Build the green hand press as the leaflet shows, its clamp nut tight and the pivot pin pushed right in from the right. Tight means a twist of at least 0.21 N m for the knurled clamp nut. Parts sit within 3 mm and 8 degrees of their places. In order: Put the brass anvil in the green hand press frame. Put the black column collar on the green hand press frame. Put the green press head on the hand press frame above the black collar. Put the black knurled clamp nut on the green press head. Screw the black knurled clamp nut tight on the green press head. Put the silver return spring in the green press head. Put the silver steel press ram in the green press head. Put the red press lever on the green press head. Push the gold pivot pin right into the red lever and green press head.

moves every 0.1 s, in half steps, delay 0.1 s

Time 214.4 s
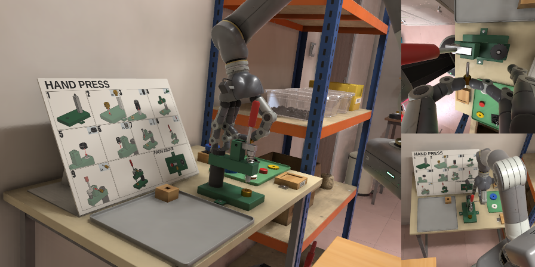C512 R538551480527594479423534554006t500482658i530595676m500512661r470594677e585427450

R500500500
hold
R497500496
R497498494
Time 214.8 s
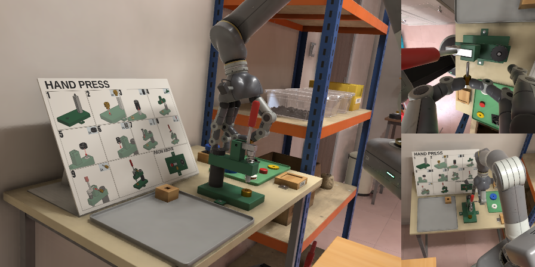C512 R538551480528594479423535554006t500482658i530595676m500512661r470594677e585427450

R497498492
R494498491
hold
R498500498
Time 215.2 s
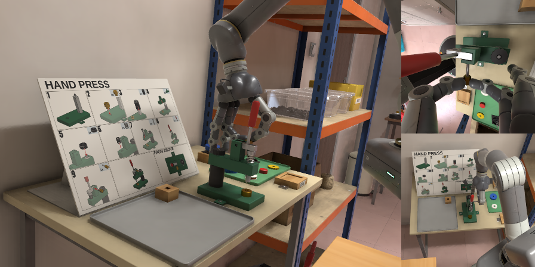C512 R537551478528594479423535554006t500482658i530595676m500512661r470594677e585427449

hold
hold
R495500493
R492500489
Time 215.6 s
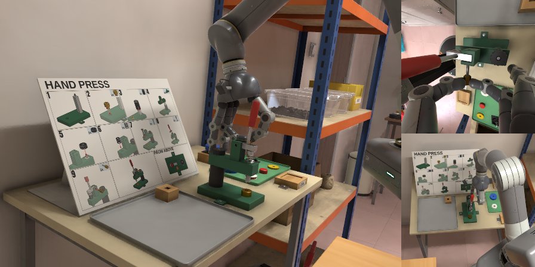C512 R537551478528594479423535554006t500482658i530595676m500512661r470594677e585427449

R494500491
hold
hold
hold
R495500493t500507496m500487493
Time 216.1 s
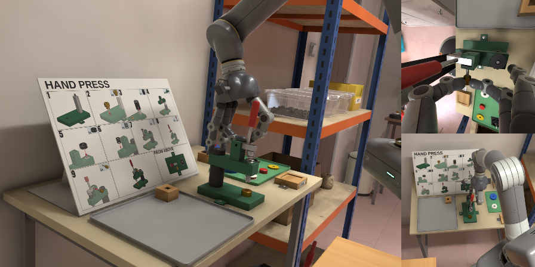C512 R536551476528594479423535554006t500482658i530595676m500512661r470594677e584427449

R490498485
R487498484
R490500485m500487492
R492500489
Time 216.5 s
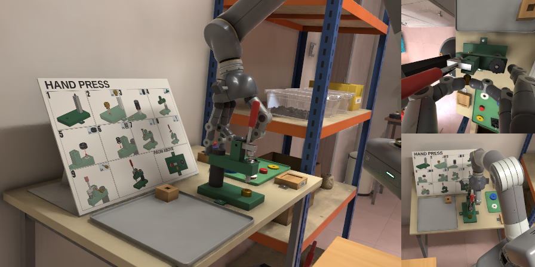C512 R534551474528594479423535554006t500482658i530595676m500512661r470594677e584428448

R495500493t500506497m500490494
Rt500502499m500496498
Rt500499500m500501500
Rt500498500m500502500
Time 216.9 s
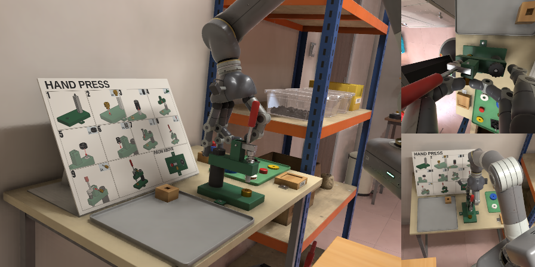C512 R533551472528594479423535554006t500482658i530595676m500512661r470594677e584428447

Rt500496500m500504500
Rt500495500m500505500
Rt500492500i500515492m500509500r500515492
R500500500t500494500i500519489r500520488
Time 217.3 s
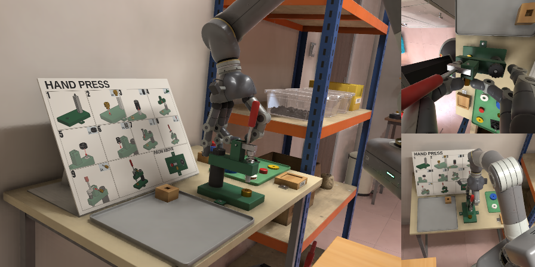C512 R533551472528594479423535554013t500479658i530595676m500515661r470594677e584428447

Rt500499499i500519489m500504499r500521487
Ri500516489r500516489
Rt500502500i500512491r500512491
Rr500507494
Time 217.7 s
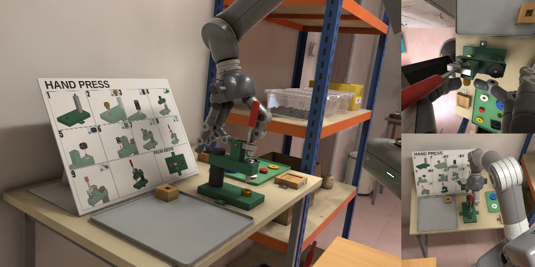C512 R533551472528594479423535554023t500475657i530617664m500521660r470617664e584428447

Ri500504496r500504496
hold
Ri500502498
R503498504
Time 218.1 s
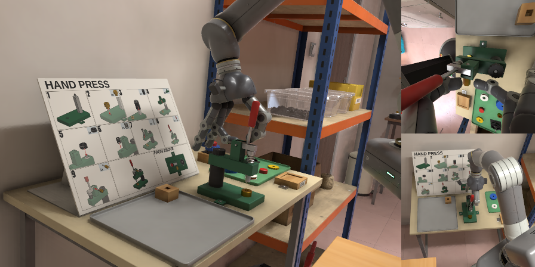C512 R533551472528594479423535554022t500476658i530623658m500521660r470624657e584428447

R518496523500500502500
R536488545499500506500t500496500m500504500
R548468561493500517500t500487500m500513500
R551450565490500526500t500484506m500519509
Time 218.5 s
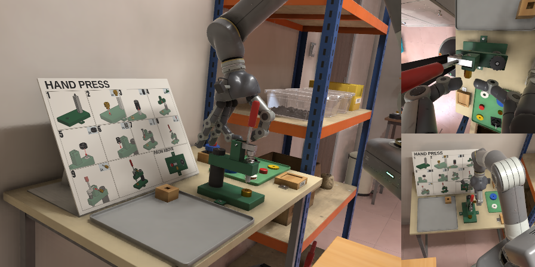C512 R536550477526594479422533554023t500476658i530625657m500522660r470624657e587426449

R545446554490502528500t500485508
R530456536492502524500
R513476518494502513500
R505492507
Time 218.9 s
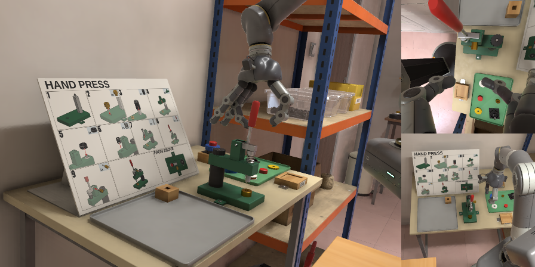C512 R545539488506596472417521552057t500460665i530625657m500540669r470624657e604420454

hold
hold
hold
Rt500499500
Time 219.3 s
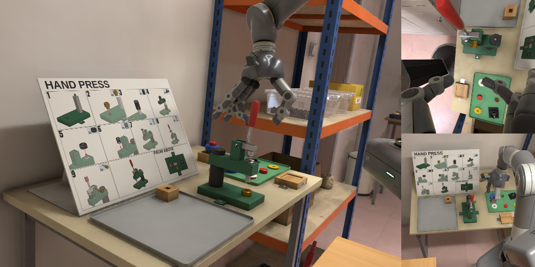C512 R546538489505595470417520552060t500458667i530625657m500541669r470624657e605420454

Rt500499500
hold
hold
hold
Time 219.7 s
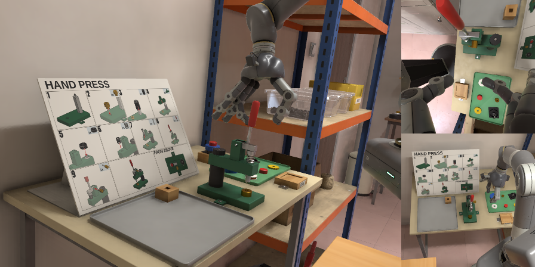C512 R546538489505595470417521552060t500457667i530625657m500541669r470624657e605420454

hold
hold
hold
hold
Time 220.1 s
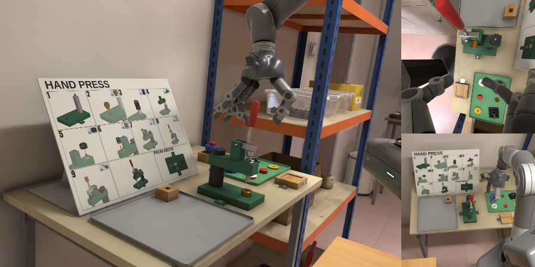C512 R546538489505595470417521552060t500457667i530625657m500541669r470624657e605420454

done
